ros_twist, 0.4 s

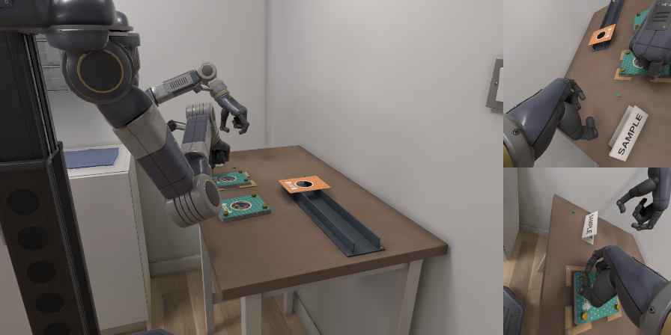R 322 184 25, 0 0 -100, 46 89 0, 2, tips 19 34 106, 21 56 108, 6 46 62, -10 44 55, -22 42 51. L 432 339 103, 0 0 -100, -71 71 -1, 25, tips 17 -19 106, 16 -74 108, 6 -43 74, -10 -40 66, -22 -39 59. Base. Camera 166 -839 416, 25 90 -34, 96 -27 -1

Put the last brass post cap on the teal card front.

right_twist: {linear: {x: -0.006, y: 0.003, z: -0.024}, angular: {x: 0.00, y: 0.00, z: 0.00}}
right_gripper: {position: 0.000}
right_thumb: {thumb_x: 0.000, thumb_y: 0.000, thumb_z: 0.000}
right_index: {index_x: 0.000, index_y: 0.000, index_z: 0.000}
right_middle: {middle_x: 0.000, middle_y: 0.000, middle_z: 0.000}
right_ring: {ring_x: 0.000, ring_y: 0.000, ring_z: 0.000}
right_little: {little_x: 0.000, little_y: 0.000, little_z: 0.000}
left_twist: {linear: {x: 0.000, y: 0.000, z: 0.000}, angular: {x: 0.00, y: 0.00, z: 0.00}}
left_gripper: {position: 0.025}
left_thumb: {thumb_x: 0.000, thumb_y: 0.000, thumb_z: 0.000}
left_index: {index_x: 0.000, index_y: 0.000, index_z: 0.000}
left_middle: {middle_x: 0.000, middle_y: 0.000, middle_z: 0.000}
left_ring: {ring_x: 0.000, ring_y: 0.000, ring_z: 0.000}
left_little: {little_x: 0.000, little_y: 0.000, little_z: 0.000}
cmd_vel: {linear: {x: 0.000, y: 0.000}, angular: {z: 0.000}}
